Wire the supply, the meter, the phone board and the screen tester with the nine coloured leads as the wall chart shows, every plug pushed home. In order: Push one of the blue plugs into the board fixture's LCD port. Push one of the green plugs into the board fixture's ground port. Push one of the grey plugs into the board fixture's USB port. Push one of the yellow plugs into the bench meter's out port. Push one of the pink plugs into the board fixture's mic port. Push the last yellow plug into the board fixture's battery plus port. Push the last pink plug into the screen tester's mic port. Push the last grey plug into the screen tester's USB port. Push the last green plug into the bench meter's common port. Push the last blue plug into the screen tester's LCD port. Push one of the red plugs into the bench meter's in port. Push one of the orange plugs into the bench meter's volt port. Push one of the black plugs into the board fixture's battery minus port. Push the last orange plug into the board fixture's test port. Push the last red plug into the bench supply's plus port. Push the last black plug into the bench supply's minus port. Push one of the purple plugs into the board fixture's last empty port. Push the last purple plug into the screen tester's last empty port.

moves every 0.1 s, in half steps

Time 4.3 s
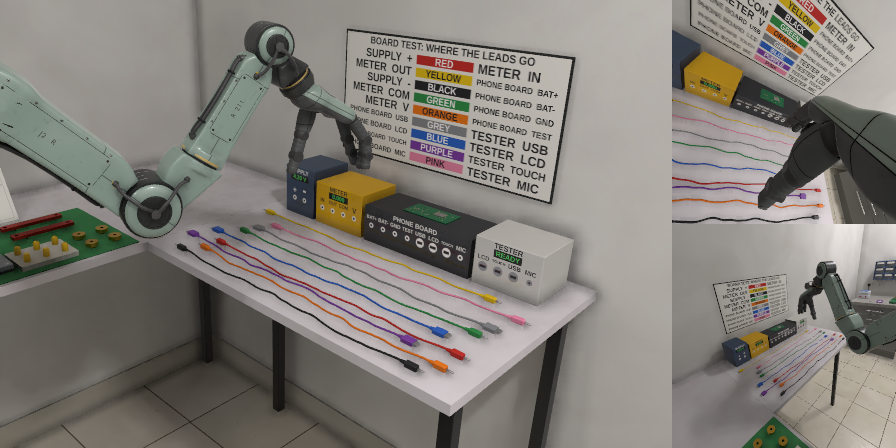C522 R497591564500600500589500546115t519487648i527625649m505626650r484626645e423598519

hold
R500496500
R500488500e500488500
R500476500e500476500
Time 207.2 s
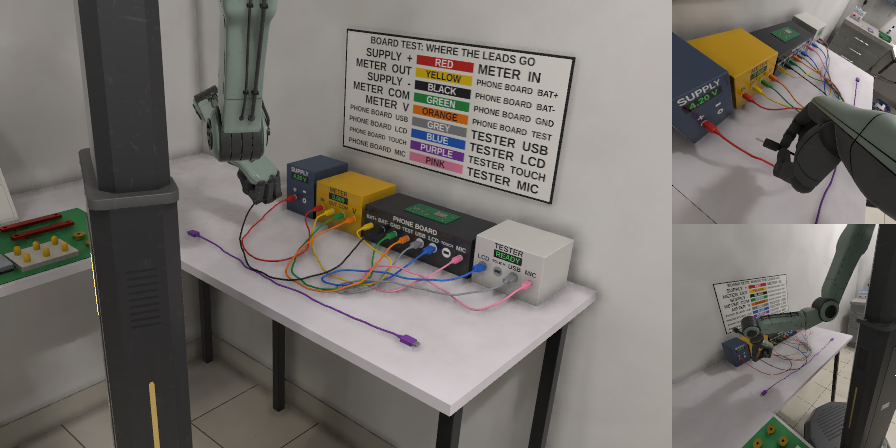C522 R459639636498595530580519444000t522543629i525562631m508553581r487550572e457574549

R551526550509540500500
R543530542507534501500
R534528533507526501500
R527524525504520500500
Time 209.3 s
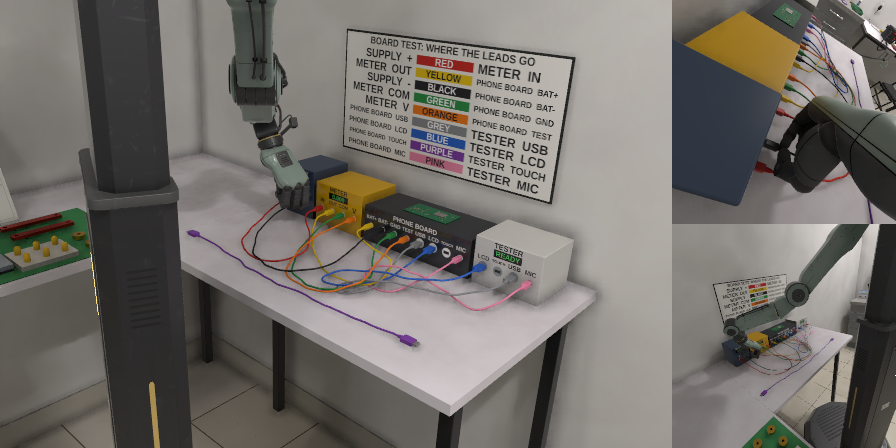C522 R476649653496597524562521425000t522544629i525562631m508553581r487550572e462555581

R510498513
R511496515t502507497i501494497m500500499r500501498
R513496514i501493496m500500498
R514496516t502508497m500500497r500501497
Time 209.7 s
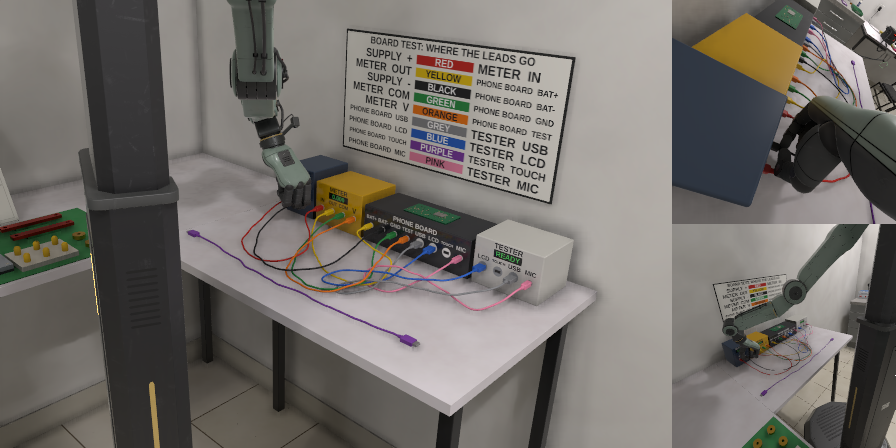C522 R477649654496597523562521425000t521544629i525562631m508553580r487550571e463552583

R514496518
R512496517t502509496i502492495m500500497r500501498
hold
R511494515
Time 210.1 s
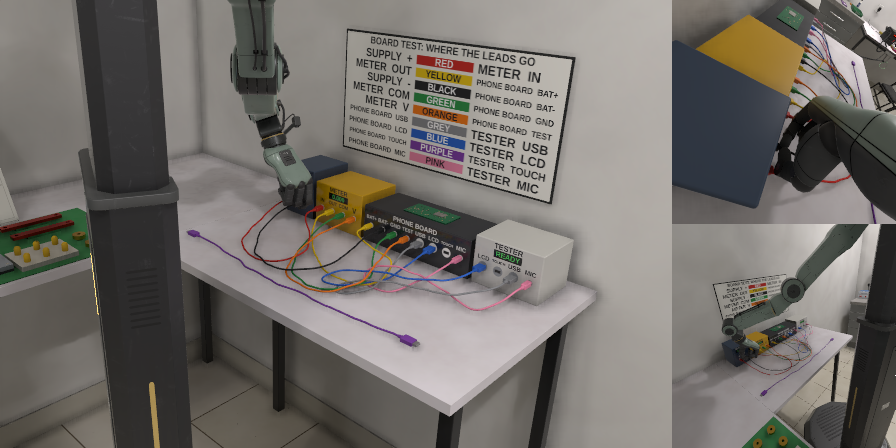C522 R477649655496597523562521424000t521545629i526564632m508553577r487551568e463551585

hold
hold
R505498506t501506496i500492495
R499500498t501498498i499502497m500499505r500498504
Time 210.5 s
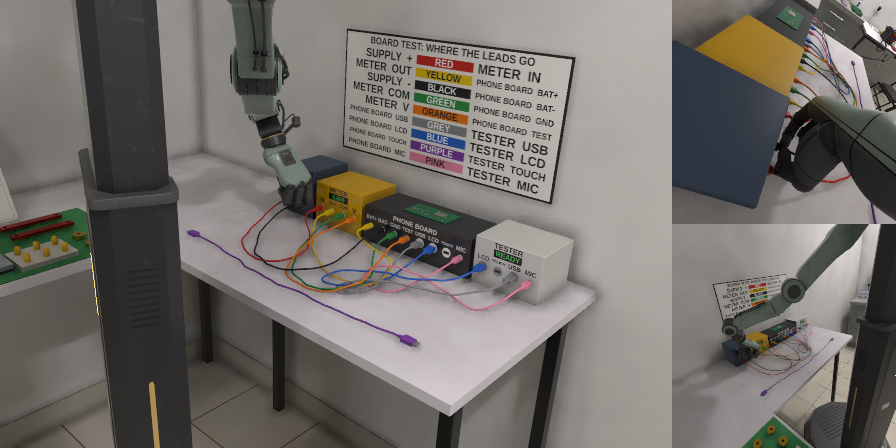C522 R477649655496597524562521424000t522545629i526563631m508553576r487552568e463552584

R497500493t501489500i499515499m500498509r500499506
R494496492t501487499i497518500m500499510r500497509
R494482487501500502500t500488501i497516501m500501508r500498508
R498466486t500494500i498507500r500499505
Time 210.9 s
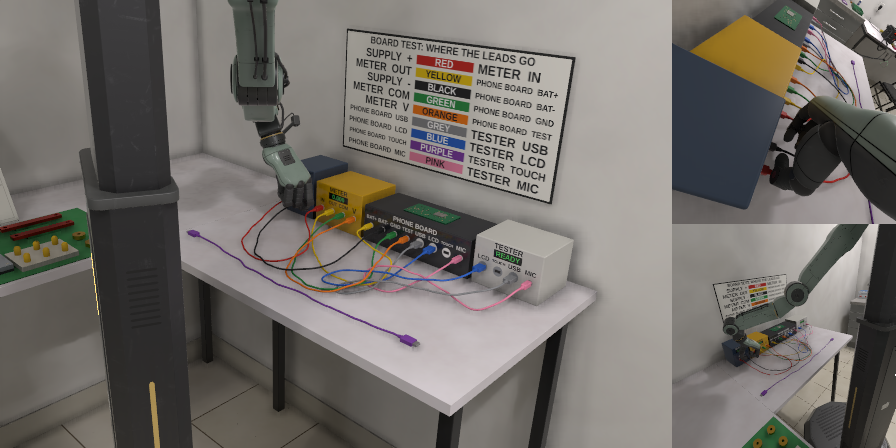C522 R476647653495597524562522425015t522532628i523580630m508552587r487548578e463556579

R502462479503500501500
R509468467503502501500
R518474452503504501500
R520476447505506502500
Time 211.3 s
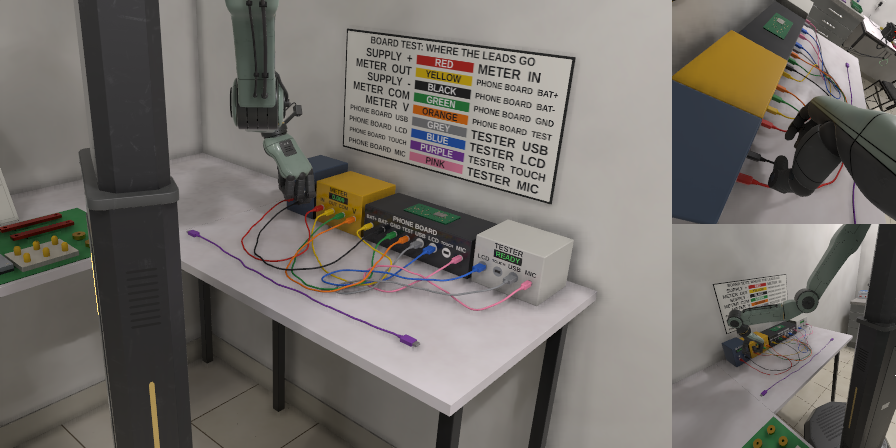C522 R478639646495596526561524424018t522530629i523583630m508553589r487548580e465565567

R521480440505508502500
R533490422505512502500
R546500403505516502500
R555504388503518503500
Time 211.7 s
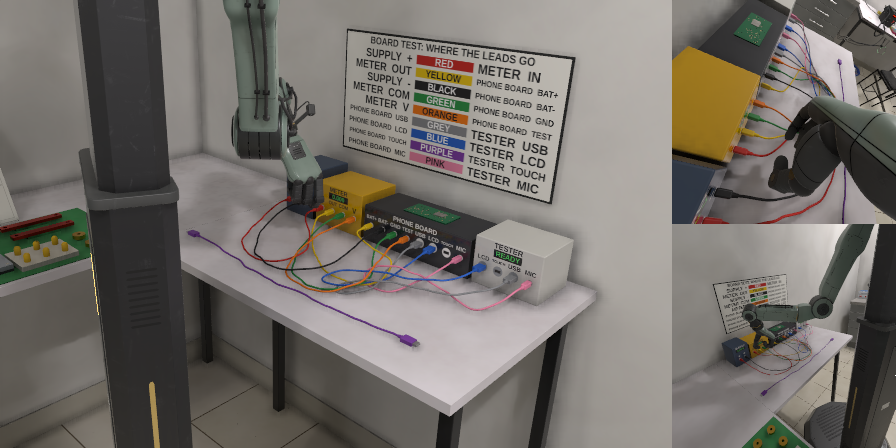C522 R485636630495595531553529421018t522530629i523583630m508553589r487548580e468575548

R559504382503518503500
R560504379504518505500
R561504383502516505500
R562502384501516506500
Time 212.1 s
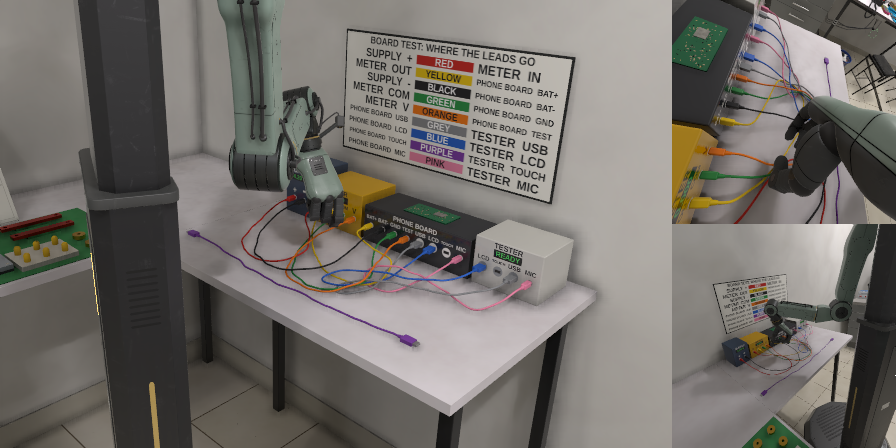C522 R499637604496594535542534415018t522530629i523583630m508553589r487548580e471581524

R562502384501518506500
R562502389499518507500
R558502395499514507500
R556502400498514505500
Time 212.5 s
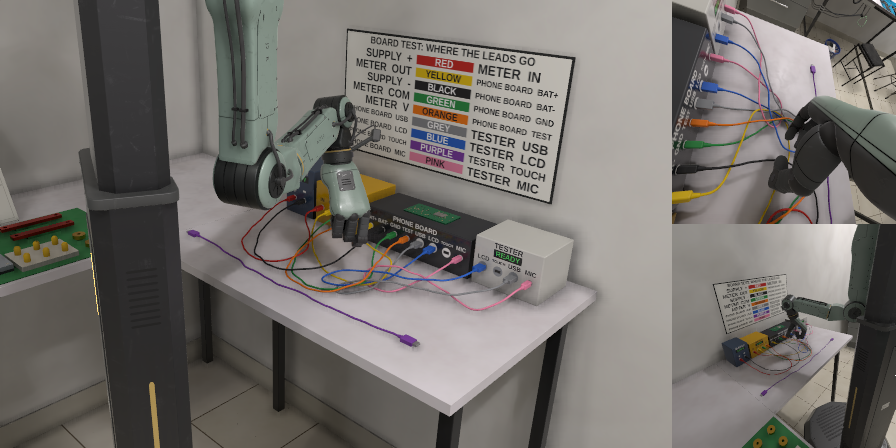C522 R512637580493593537529537412019t522530629i523583630m508553589r487548580e467581508

R553502404495516504500
R550504407495516504500
R548506406495518504500
R545506405495520504500
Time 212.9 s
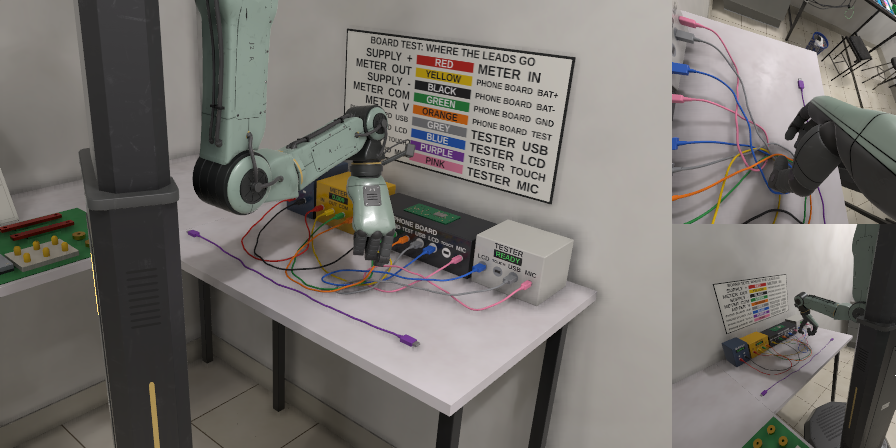C522 R524638560493593536516537408019t522530629i523583630m508553589r487548580e461581503

R544508403495524502500
R541516396491532500500
R532520396488538499500
R516522409483542497500
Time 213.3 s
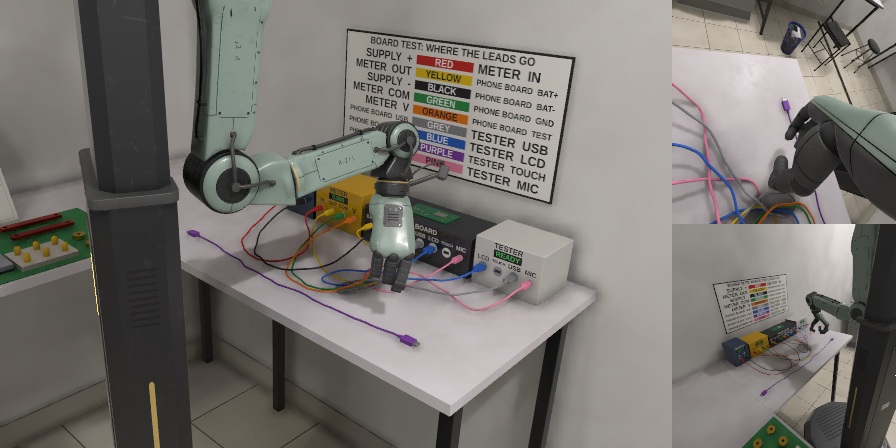C522 R533641538499594533494533406019t522530629i523583630m508553589r487548580e456580505

R501526429478546495500
R490526448475548494500
R483526462476544495500
R482524471479536498500
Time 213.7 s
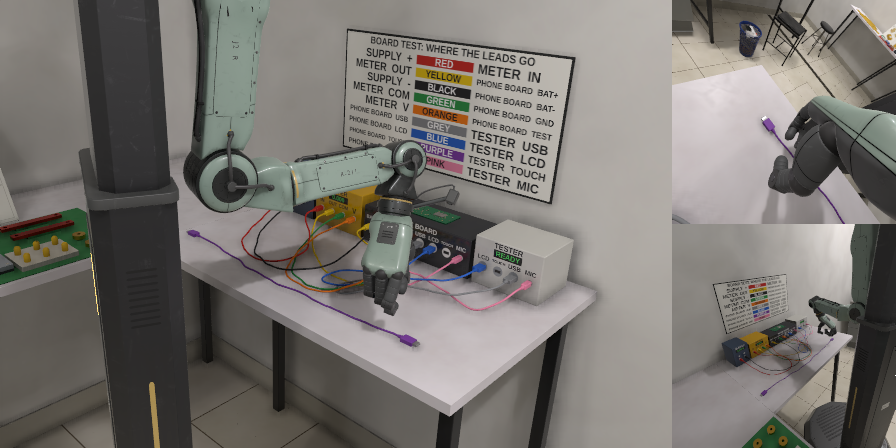C522 R532646524511598516463519409019t522530629i523583630m508553589r487548580e457580506

R489524476484528498500
R494522481489522500500
R495516485492514501500
R499508492
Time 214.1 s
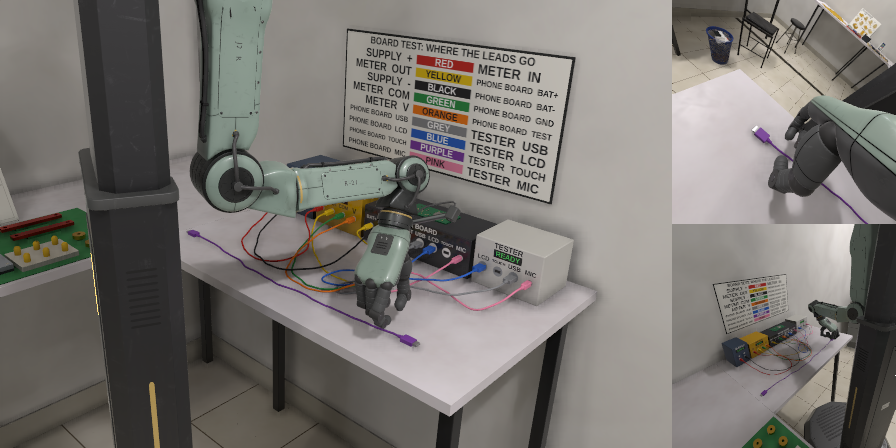C522 R530651519513599505448511416019t522530629i523583630m508553589r487548580e459581507

R501504497498502501500
hold
hold
R507510490499508503500t500501500i500499500
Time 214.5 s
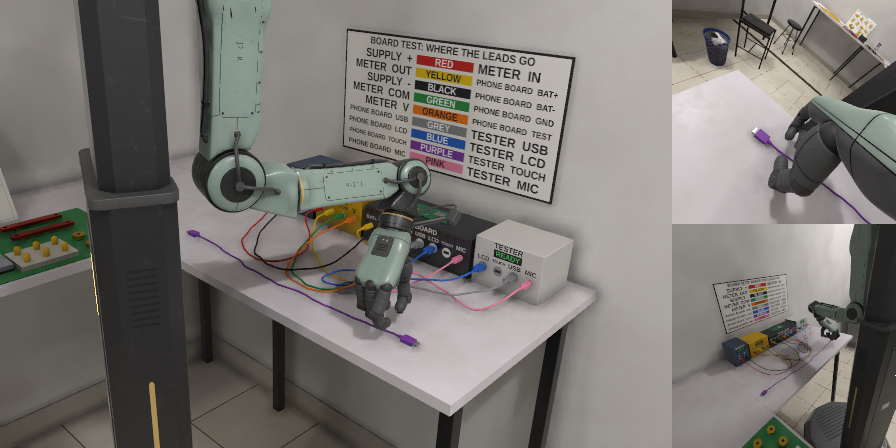C522 R530652519513599504447510416019t522530629i523583630m508553589r487548580e459581508

R514522483496516506500t500504500i501496500
R514526483494518507500t500505500i501495500
R512522488494516507500i501495500
R506518493i500496500
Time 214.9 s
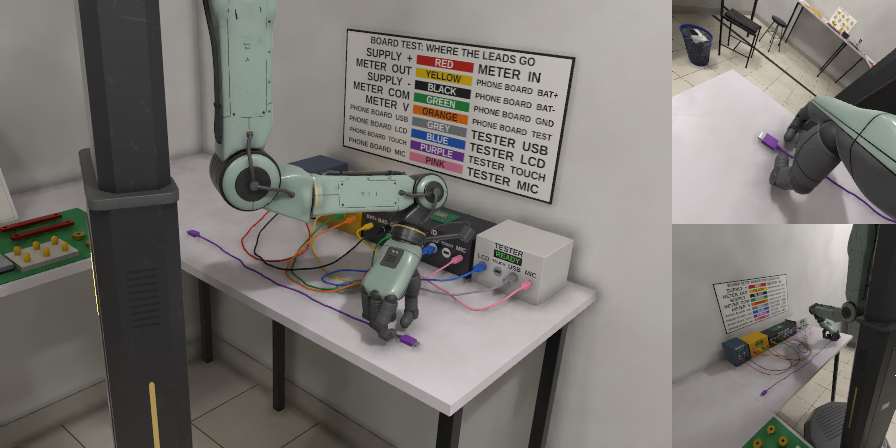C522 R533657515508600499436504423012t522534629i524578630m508553589r487548580e466581511

R501514497498502501500t500501500i500496500
R497508499t500502500i500496500
R500504500t500503500i501496500
Rt500503500i501496500
